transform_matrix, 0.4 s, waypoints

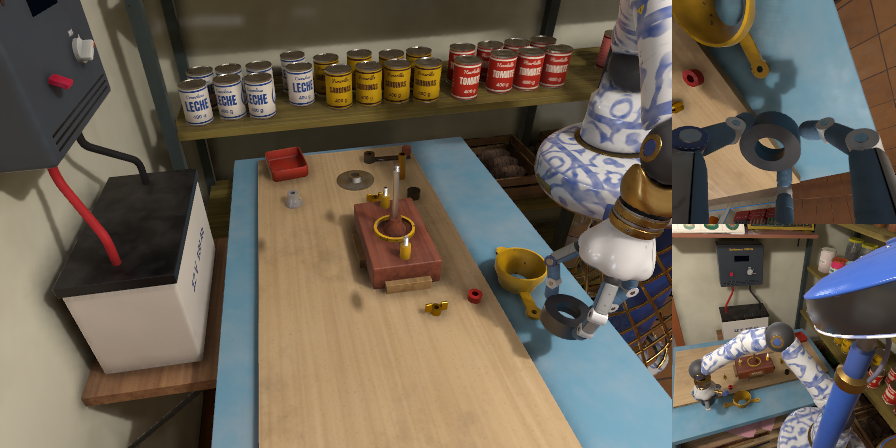R 387 425 86, 18 -1 -98, -49 87 -10, 57, tips 0 -41 146, 22 13 143, -36 21 146. Base. Camera 771 828 593, -9 -80 -60, -99 14 -5
matrix: -0.852 -0.490 0.184 0.387 -0.500 0.866 -0.007 0.425 -0.156 -0.098 -0.983 0.086; gripper: 0.057; thumb: 0.000 -0.041 0.146; index: 0.022 0.013 0.143; middle: -0.036 0.021 0.146
base: 0.000 0.000 0.000

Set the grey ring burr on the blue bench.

matrix: -0.854 -0.490 0.173 0.379 -0.498 0.867 -0.001 0.436 -0.149 -0.087 -0.985 0.037; gripper: 0.041; thumb: 0.000 -0.025 0.143; middle: -0.021 0.001 0.139
